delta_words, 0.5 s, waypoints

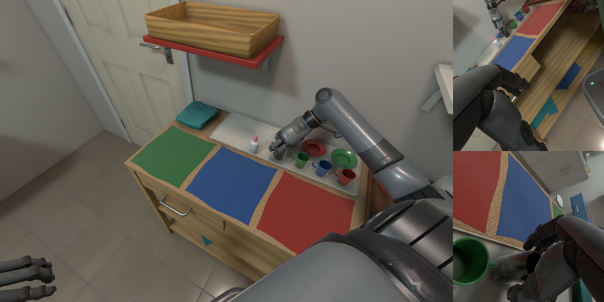R 212 541 506, -18 93 32, -86 0 -51, 57, tips 20 10 124, 27 83 125, 6 83 125, -14 42 56. L -370 421 20, 0 100 1, -79 0 -61, 96, tips 17 13 122, 29 -106 123, 6 -107 125, -18 -107 121. Base. Head -28 48. Camera 604, 0 74 67, 100 0 0

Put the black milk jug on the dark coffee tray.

R right 0 close 24t499518500i500492501m500492502r500500500 L right 0t500500500 B500500500 E501500
